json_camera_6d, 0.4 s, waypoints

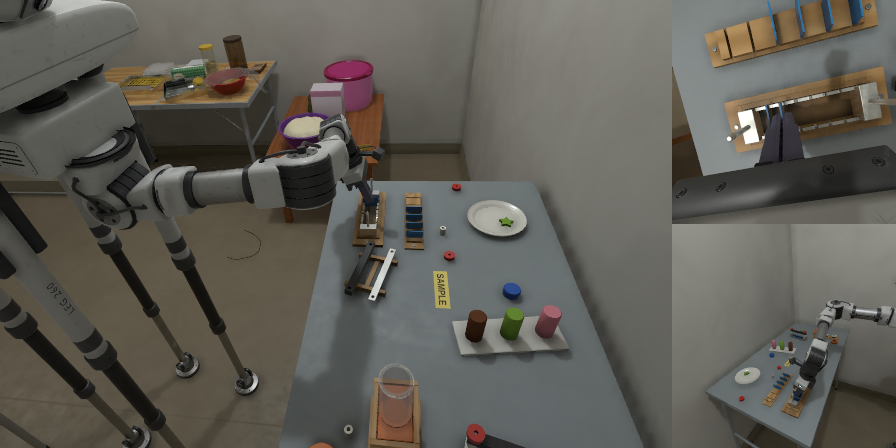R 93 -74 1122, 42 72 55, -13 65 -75, 1. Base. Camera 736, -9 -75 -65
{"arm": {"position": [0.093, -0.074, 1.122], "rotation": [0.896, -0.243, -0.371, -0.134, 0.650, -0.748], "gripper": 0.001}, "base": [0.000, 0.000, 0.000]}

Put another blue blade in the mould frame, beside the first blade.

{"arm": {"position": [0.093, -0.067, 1.128], "rotation": [0.896, -0.243, -0.372, -0.134, 0.650, -0.748], "gripper": 0.000}, "base": [0.000, 0.000, 0.000]}
